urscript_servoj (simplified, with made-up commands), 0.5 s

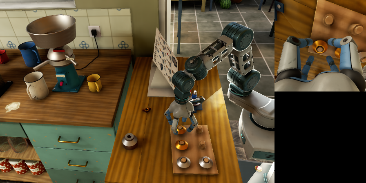R joints 39 -79 16 107 0 58 -30, 467 131 917, 0 0 -100, 34 94 0, 71, tips 0 -45 157, 45 0 157, 0 45 157, -45 0 157. Torso joints 547. Base. Camera 441 922 1769, 21 -75 -63, -97 -22 -7
servoj([0.6866, -1.3869, 0.2716, 1.8649, -0.0029, 1.0076, -0.5166])
rq_move(143)
set_thumb([0.000, -0.045, 0.157])
set_index([0.045, 0.000, 0.157])
set_middle([0.000, 0.045, 0.157])
set_ring([-0.045, 0.000, 0.157])
set_torso([0.547])
set_base([0.000, 0.000, 0.0000])

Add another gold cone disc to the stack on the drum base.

servoj([0.6921, -1.3901, 0.3103, 1.8980, -0.0024, 0.9349, -0.5196])
rq_move(161)
set_thumb([0.000, -0.038, 0.157])
set_index([0.037, 0.000, 0.157])
set_middle([0.000, 0.038, 0.157])
set_ring([-0.037, 0.000, 0.157])
set_base([0.000, 0.000, -0.0003])
